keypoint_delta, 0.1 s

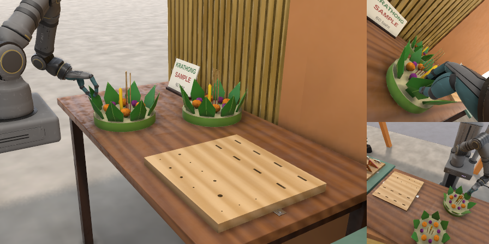R -336 433 1394, 38 92 -2, 92 -38 -9, 5, tips 14 30 104, 18 48 105, 4 46 105. Base. Camera 507, 0 36 93, 100 0 0

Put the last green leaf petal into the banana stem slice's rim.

R502506512502499484494502485t500506498i500497499m500497499 B500500500
